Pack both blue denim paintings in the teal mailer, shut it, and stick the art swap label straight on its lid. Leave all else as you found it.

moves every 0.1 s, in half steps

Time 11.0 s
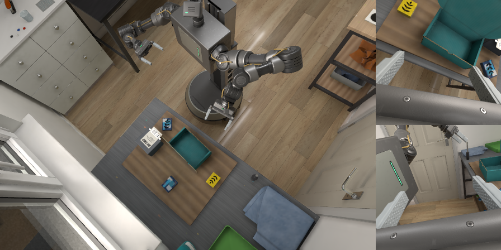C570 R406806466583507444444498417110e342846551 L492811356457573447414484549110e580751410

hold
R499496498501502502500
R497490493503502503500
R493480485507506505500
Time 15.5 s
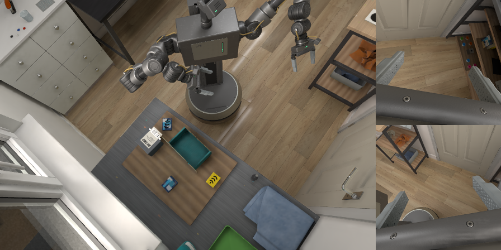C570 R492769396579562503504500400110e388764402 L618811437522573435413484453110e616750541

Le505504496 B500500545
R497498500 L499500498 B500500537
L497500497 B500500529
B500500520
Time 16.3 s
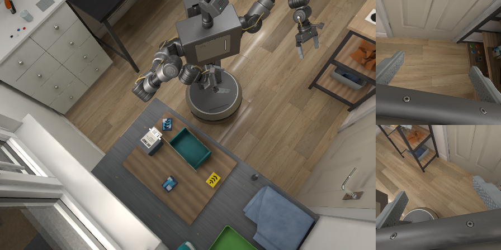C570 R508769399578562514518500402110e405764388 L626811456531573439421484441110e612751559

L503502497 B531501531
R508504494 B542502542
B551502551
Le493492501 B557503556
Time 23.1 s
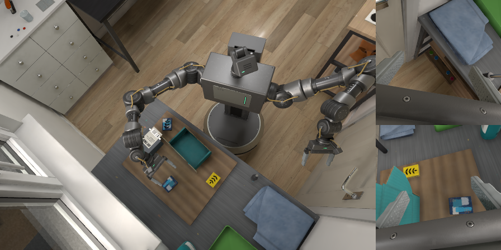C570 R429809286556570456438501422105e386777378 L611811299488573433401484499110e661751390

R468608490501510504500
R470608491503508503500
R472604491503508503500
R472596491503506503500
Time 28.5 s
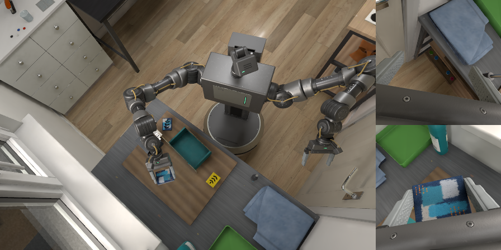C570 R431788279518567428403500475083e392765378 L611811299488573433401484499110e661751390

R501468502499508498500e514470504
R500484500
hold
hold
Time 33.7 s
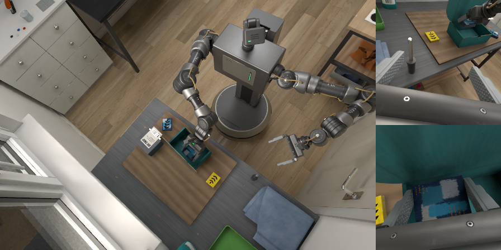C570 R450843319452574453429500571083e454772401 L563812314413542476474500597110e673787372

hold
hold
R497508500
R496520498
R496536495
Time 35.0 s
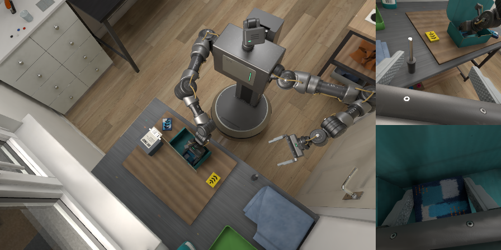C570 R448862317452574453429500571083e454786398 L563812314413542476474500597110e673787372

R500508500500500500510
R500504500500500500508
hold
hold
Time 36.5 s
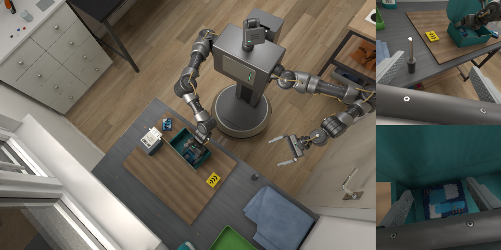C570 R449853317452574453429500571091e454779399 L563812314413542476474500597110e673787372

R495416538503490497500
R471448565505482496500
R451484586506476498500
R439504596507472497500
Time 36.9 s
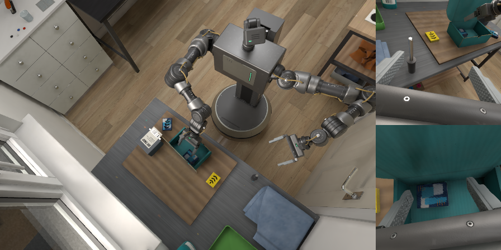C570 R445839329459576450422499562091e440766410 L564812314412542476474500597110e673787372

R437504597509468495500
R440502598509468495500
R443500598510468497493e395492611
R443504598510468497500e404500617
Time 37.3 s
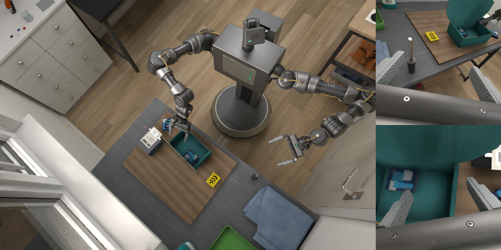C570 R433839348472580446410498544091e417764430 L563811314413542476474500597110e673787372

R443508598509468495500e411510622
R443516598509468495500
R443524595509468495500
R448532588507468497500
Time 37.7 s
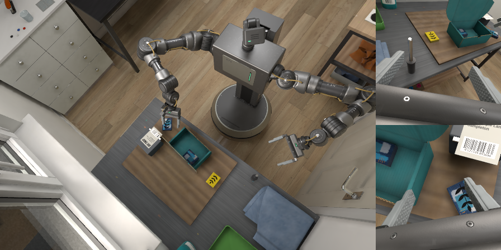C570 R423841365484583446403498525084e400768455 L563811314413542476474500597110e673787372

R455536581507472497500
R463534569507476497500
R470528555506480498500
R479520538504486499500
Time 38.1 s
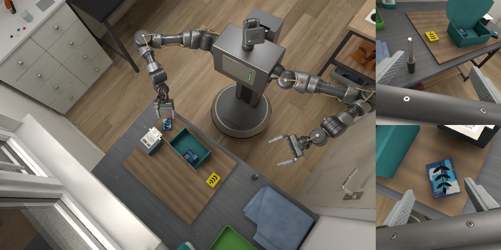C570 R413849382497586449400500504084e392776473 L563811314413542476474500597110e673787372

R486514524502492499500
R493506511502496499500e499500514
R498502504
hold
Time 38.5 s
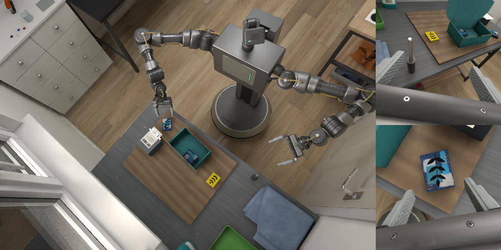C570 R411851386500587450400500500084e392777477 L563811314413542476474500597110e673787372

hold
hold
R499506498
R499516493
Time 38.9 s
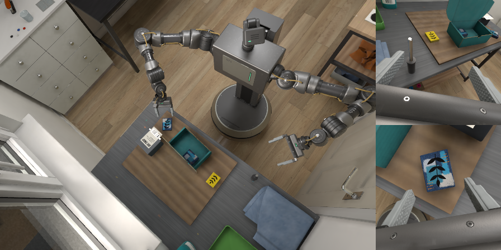C570 R412851385500587450400500500084e392777477 L563811314413542476474500597110e673787372

R499528486
R499538480
R500540482
R501538486
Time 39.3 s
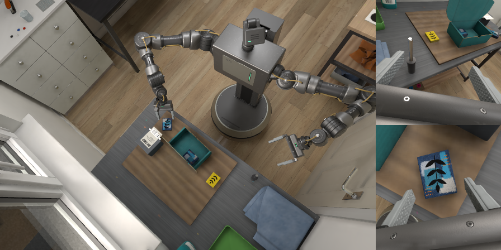C570 R411858382500587450400500500084e391781473 L563812314413542476474500597110e673787372

R500532490
R501526494
R500518497
R500512497
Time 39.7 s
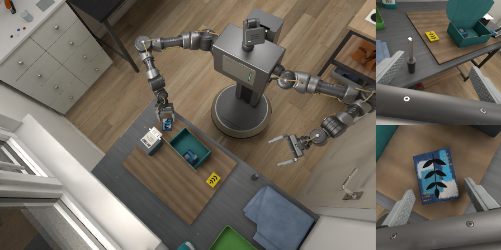C570 R412863381500587450400500500084e391784470 L563811314413542476474500597110e673787372

hold
R500502500
hold
R500500500500500500474
hold
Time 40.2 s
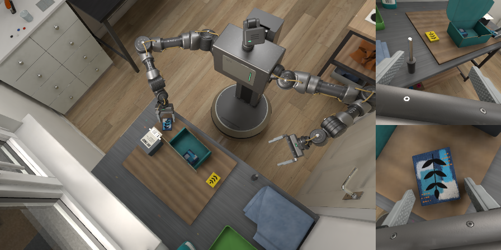C570 R412864380500587450400500500084e391785470 L563811314413542476474500597110e673787372

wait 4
R500500500500500500494
hold
hold
R498494501
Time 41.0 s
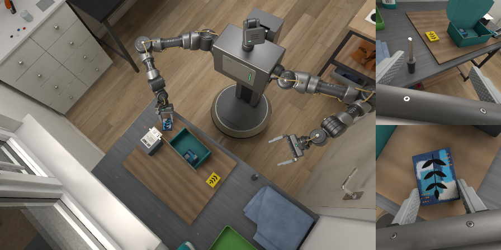C570 R412864380500587450400500500062e391785470 L563811314413542476474500597110e673787372

R498484501
R503470500500502500500
R510458497500506500500e507468497
R524446491500516500500e515454480
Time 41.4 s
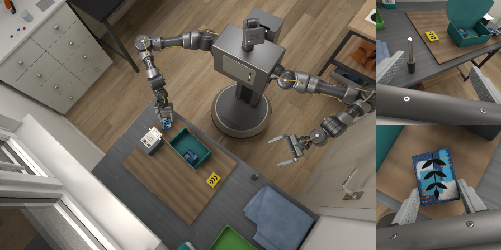C570 R412859380499587450400500502062e391781470 L563811314413542476474500597110e673787372

R539436484500524500500e524442463
R549428475501532502500
R553426464501536502500
R555436450500540500500
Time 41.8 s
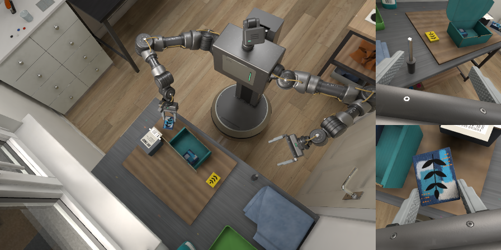C570 R421845375489587451403500523062e398768459 L563811314413542476474500597110e673787372

R558448438500542500500
R563468428500542500500
R565482421500540500500e599464381
R565500421500538500500
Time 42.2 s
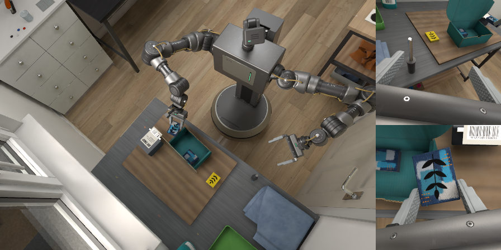C570 R433837361475587457413500550062e415758437 L563811314413542476474500597110e673787372

R560508428498536501500
R551518443498530501500e589500420
R537522457498524501500e577496443
R523520471500516500500e554500461
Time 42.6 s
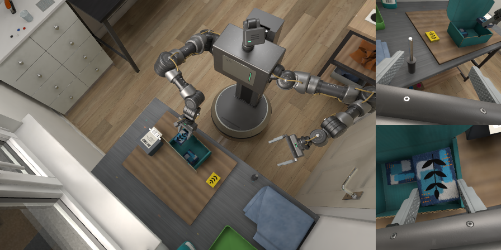C570 R444841349466587463426500567062e434758419 L564812314413542476474500597110e673787372

R513516484500510500500
R505510493499506498500
hold
hold
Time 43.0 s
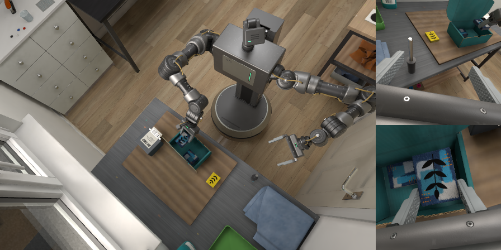C570 R446843346464587465430500571062e438759416 L563812314413542476474500597110e673787372

hold
hold
R499508498
R497520497
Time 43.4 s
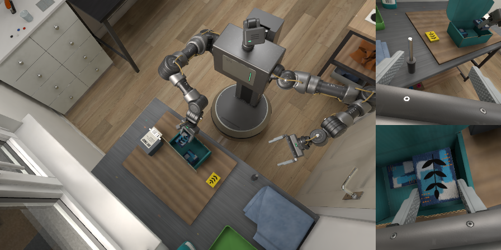C570 R446844346464587465430500571062e437759416 L564811314413542476474500597110e673787372

R495536497
R493548495
R492556494
R494558492
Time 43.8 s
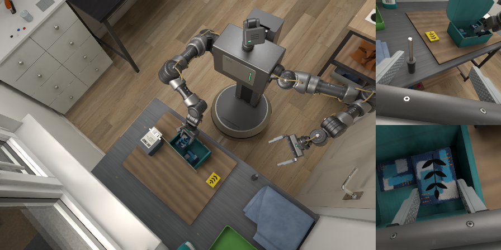C570 R444854345464587465430500571062e436765413 L563811314413542476474500597110e673787372

R495552494
R495542497
R497530500
R500520500
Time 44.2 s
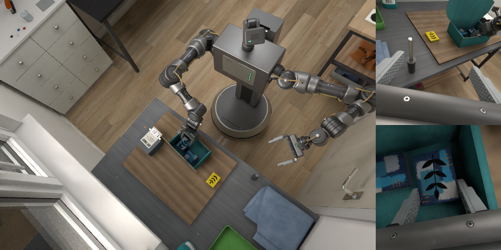C570 R444862344464587465430500571062e435772410 L563811314413542476474500597110e673787372

R500514500
R500508500500500500510
R500504500500500500509
hold
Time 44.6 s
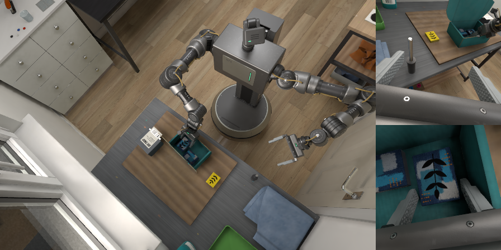C570 R444864344464587465430500571071e435773410 L563811314413542476474500597110e673787372

hold
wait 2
R498494501 L492498499
R498486501 L479494499
R500474500 L463492499
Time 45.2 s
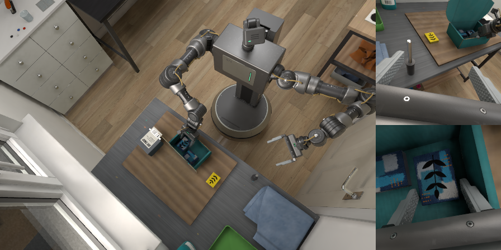C570 R444862344464587465430500571071e435773410 L562811314413542476474500597110e672788370

R501464502e508468509 L449490498498498501500
R504446505e509458514 L431486497
R507428505 L416482498500498503500
R509420508500496500500 L403480499500496503500
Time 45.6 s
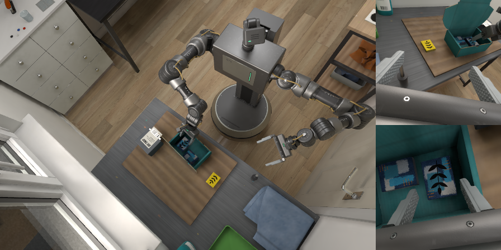C570 R445850345464586465430500571071e437765413 L546808313412541475473500596110e664798355

R509426508498490501500 L397480496e383576376
R506448508494480499500 L394480496498496501500
R503472507492472499500 L393480499
R501490507490468500500 L393478502498496501500
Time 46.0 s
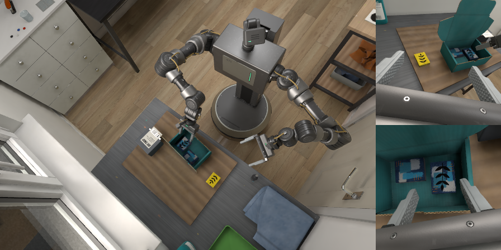C570 R446840346469585457421502562071e433758420 L528805312412540473471500596110e639809332

R501500507490464500500 L392478500
R502504506489462499500 L393480499500496503500
R502502506489462499500 L395480501500496503500e389476462
R502500506487464500500 L396480502500494503500e402464471
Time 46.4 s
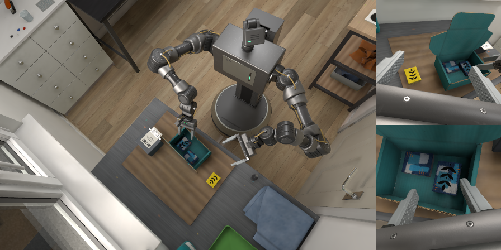C570 R446841348484581444407506536071e422760428 L503800312413539470468500595110e614808321

R503500507487464500500 L398478501
R505500509489464499500e448522544 L398478501498496501500
R503500507489464499460e451524545 L396480499498496501460
R503500507489462499460e453528546 L395480501498496504460
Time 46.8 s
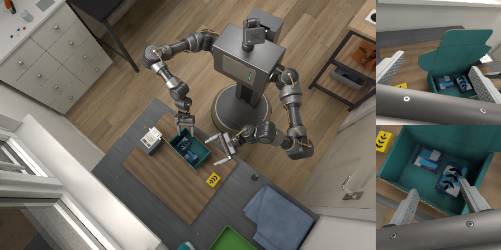C570 R447841349499576435401508511062e411764437 L482796312413538468465501594108e593802317

R503502510490462500460e452536549 L395482501498496504460
R504500512490462500470e455538547 L396480499500494503460
R506502513489462499500e460538546 L396482499500494503460
R504502515489462499500 L396482499498494504462
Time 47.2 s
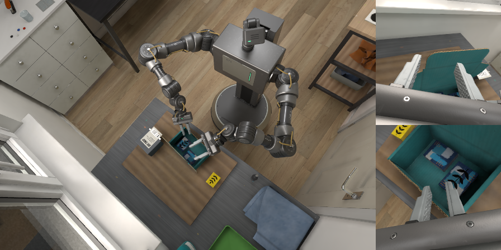C570 R448841351517571431402508484024e403771446 L460792313414536465462501593050e572798319

R503502516487462500500 L393486499
R503502516487464500500 L395490498498496504500
R503504516489464499500 L395494498499494506500
R503506516490464500500 L398508501499492506500
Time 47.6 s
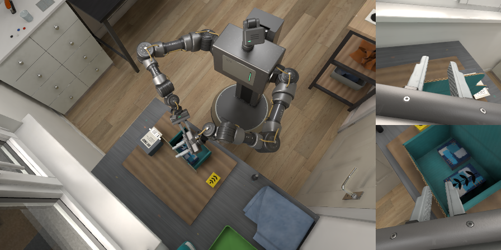C570 R449842355535565433409506458024e397779454 L438790313414534461459501591034e554796324

R502506519490462500500 L404522506498492504500
R502506519490464500500 L424532508498494504500
R501506517489468499500 L447534507498496504500
R503506513492472499500 L471526503
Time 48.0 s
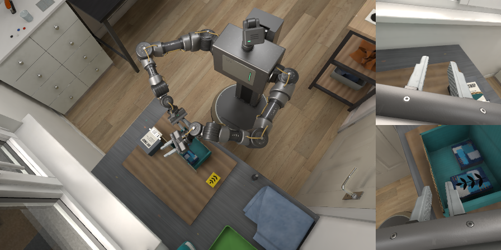C570 R449843358550560438422502438024e394784459 L423796315415532458456501590034e541798330

R502506512494478499500 L488514502500498503500
R502504509496484501500
R502504506497490500500
R501502504
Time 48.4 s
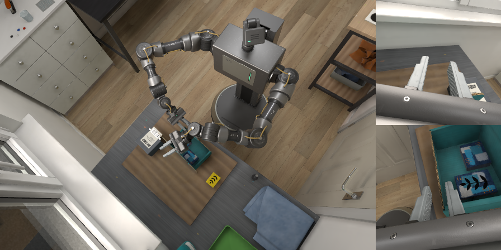C570 R449844360557559442429500430024e393786460 L423797315415531457455501589034e540799331

hold
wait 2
R500504497 L500502500
R502512496e502498493 L500506500
R506522495 L500512500
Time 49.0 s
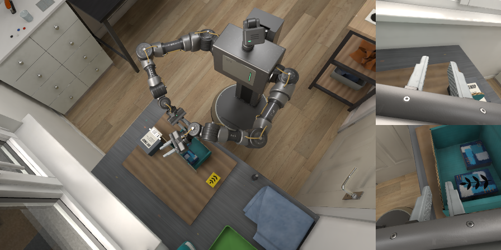C570 R449845360557559442429500430024e393786459 L423798315415531457455501589034e540800331

R508528494500500500495 L503514500
R506526495 L505514503
R503520497 L510512510
R502510499500500500495 L514512514498500501500
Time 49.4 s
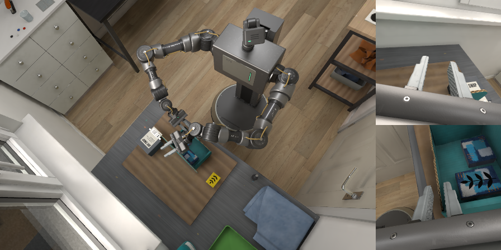C570 R450850359557559442429500430019e393789457 L424800316415531457455500589034e541801330

L518514519498500504500
R499502498500500500495 L520518522495500507500
L522524524492500509500
R499500498500500500497 L520536522490502510500
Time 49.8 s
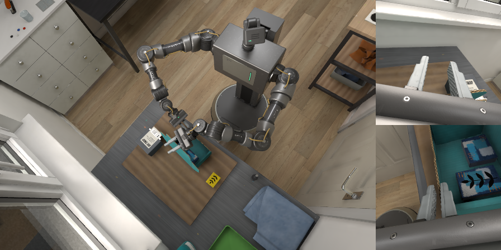C570 R451850359557559442429500430010e393789457 L428800320414525456454499589033e545806328

L515550519492502512500
R499502498502498499497 L508564509490500510500
L498562501489500509500
L497538500492500509500
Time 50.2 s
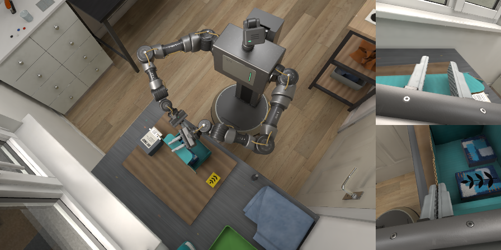C570 R450850359557558443429500429003e393789457 L431808323412516456455499589034e551815326

R500502500500500500505 L500522500494500508500
L500514500
hold
L499506498
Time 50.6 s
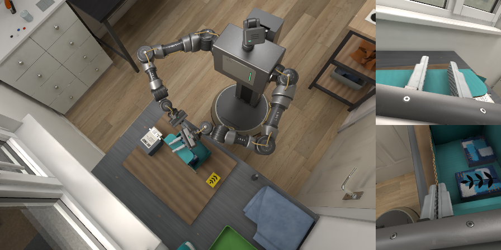C570 R450850359557558442429500429003e393789457 L431811323411511456455499589034e553817325

hold
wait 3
R500502500500500500510 L499498498
L499490498
L497476500
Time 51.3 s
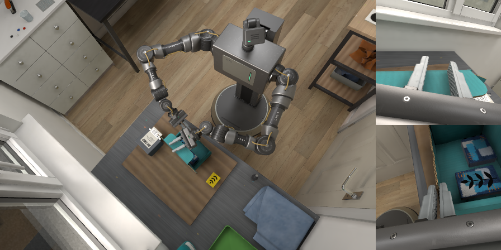C570 R450851359557559442429500429013e393789457 L431810323411511456455500589034e553816325

L497464500
R500498500 L501448504499502498500
R500494500 L507440505500504497500
R498484504 L521442488499512493500
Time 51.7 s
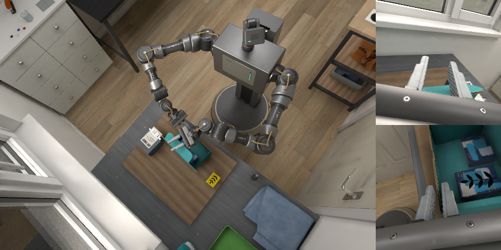C570 R450851359557559442429500429013e393789457 L431802324411512456456500590034e552811325

R492470506500502500500 L539456466500520487500
R477454506499508498500 L553476441500526482500
R456442503496514498500 L556496429504532479500
R429442501495522497500 L555506425502534477500
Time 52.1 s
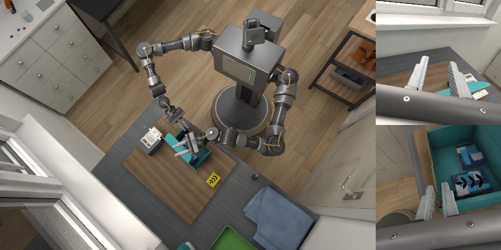C570 R446842360554557439426499433013e392786463 L440795314407523473473504596034e562803321

R408442500493526495521 L555510425502534477500
R400440501493530495500 L558514429501534476500
R400438501492530496500e494484556 L562520437502536477500
R404438496492530496500e497484547 L566532449502536477500
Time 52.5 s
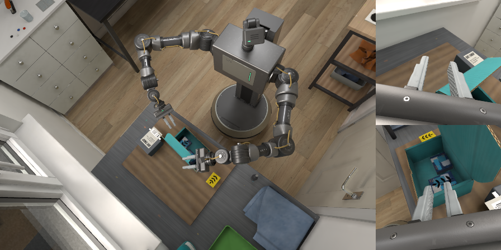C570 R426830360543553426414499449027e390783474 L452798299408538495497506600034e570796319

R407438490491530495500e499486534 L567542459502534477500
R423448485493526495500e500492518 L561550474501532479500
R441462484495520497500e501494504 L557554485502530480500
R466478484497512500500 L549550494502526483500
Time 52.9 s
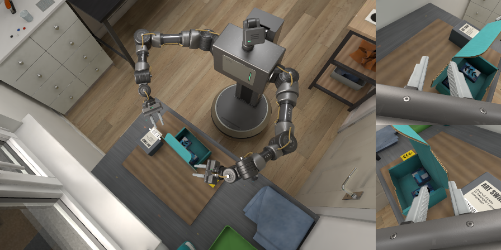C570 R410819358530548418406500465034e390781479 L465808292416551516521503598034e570788320

R484490490 L540544496501522486500
R497496497500502500500 L527530499500514490500
R500498500 L517520499499508493500
L510508502
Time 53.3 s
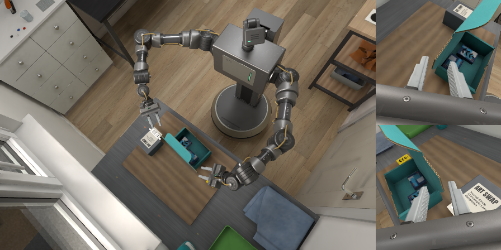C570 R408818356528547416405500468034e391781478 L471814292422557526532501595034e567785322

L504502502500502497500
L500500500
hold
hold
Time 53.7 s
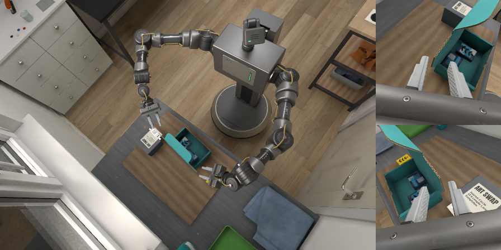C570 R408818356528547416405500468034e391781478 L472815292423558527533500594034e566784322

R504504492 L494506502
R509510482 L487512506
R512518467 L474522509
R514524457 L463528512
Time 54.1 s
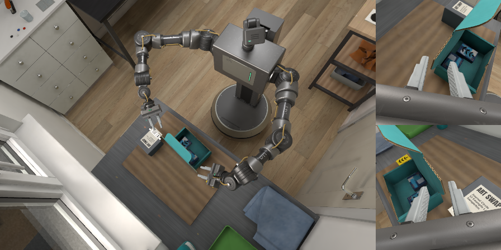C570 R410820353528547416405500468034e391781474 L469817293423558527533501594034e564785322

R514524457 L462530513
R514520463498500501495 L466526512498500501495
R514514479 L482518512
R516508492500500500495 L493508513500500500495
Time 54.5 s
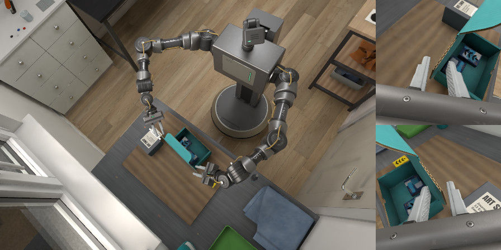C570 R413824345528547416405499468029e392783467 L462823295423558527533501594029e561789323

R514502504500500500500 L504502512500500500495
R510500510500500500495 L507500512500500500495
R506498508 L506498508500500500495
R505498503500500500495 L505498506500500500495
